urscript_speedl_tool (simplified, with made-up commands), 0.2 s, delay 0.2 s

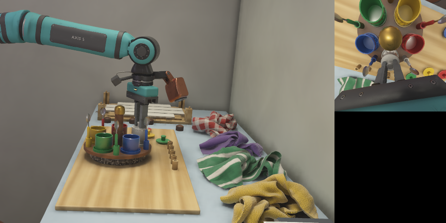R -62 311 1203, 0 100 0, -58 0 82, 17. Camera 428, 1 22 98, 100 -7 0

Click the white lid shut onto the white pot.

speedl(in_tool([0.000, 0.000, 0.000, 0.00, 0.00, 0.00]), a=5)
rq_move(255)
